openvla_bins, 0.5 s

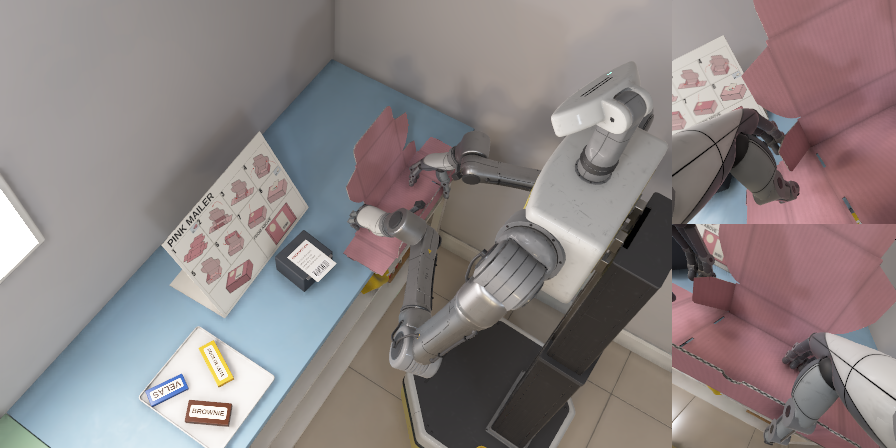R 280 -107 2090, -2 68 74, -83 -42 37, 94, tips 10 -4 133, 24 106 135, 6 106 135, -11 107 131. L 104 6 1987, 4 33 94, 84 50 -21, 50, tips 13 -18 134, 25 -85 136, 7 -84 135, -11 -84 131. Base. Camera 2527, 1 -53 -85

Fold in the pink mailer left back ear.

128 128 128 128 128 128 249 128 128 128 128 128 128 128 128 128 128 128 128 155 94 155 149 91 132 121 128 128 128 128 128 127 128 128 128 128 128 128 128 128 128
